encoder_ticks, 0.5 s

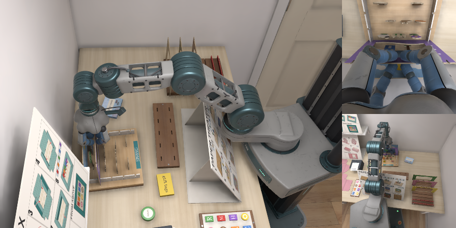R joints 23 -4 43 63 -2 74 -47, 681 -212 960, 0 1 -100, 86 51 1, 16, tips 0 -17 156, 17 0 157, 0 18 156, -17 0 156. Torso joints 589. Base. Camera 776 471 2017, -29 -52 -80, -91 40 7
2304,2000,2539,2765,2022,2888,1513,16,0,-17,156,17,0,157,0,18,156,-17,0,156,589,0,0,2048

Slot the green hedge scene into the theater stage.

2303,2001,2534,2753,2019,2905,1515,29,0,-24,157,25,0,158,0,25,157,-24,0,157,589,0,0,2048
